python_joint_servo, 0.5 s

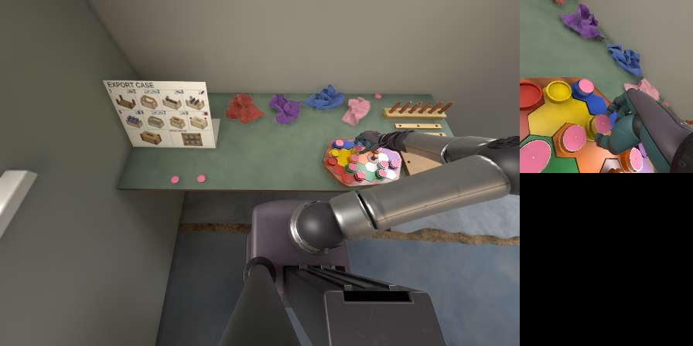R joints 75 60 34 90 17 26 -91, 468 -334 66, 0 1 -100, 96 29 0, 20, tips 15 22 124, 15 70 125, 6 45 66, -10 42 59, -21 41 53. Torso joints 705. Base. Camera 1 151 798, 41 0 -91, 0 -100 0
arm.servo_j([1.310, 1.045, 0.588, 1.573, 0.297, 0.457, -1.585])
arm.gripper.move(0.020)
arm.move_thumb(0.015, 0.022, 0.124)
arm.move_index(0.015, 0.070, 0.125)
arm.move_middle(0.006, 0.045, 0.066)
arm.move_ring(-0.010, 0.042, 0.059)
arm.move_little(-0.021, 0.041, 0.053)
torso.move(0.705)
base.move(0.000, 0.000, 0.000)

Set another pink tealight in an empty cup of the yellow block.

arm.servo_j([1.296, 1.052, 0.565, 1.570, 0.339, 0.453, -1.625])
arm.gripper.move(0.022)
arm.move_thumb(0.015, 0.020, 0.124)
arm.move_index(0.016, 0.072, 0.125)
arm.move_ring(-0.010, 0.041, 0.059)
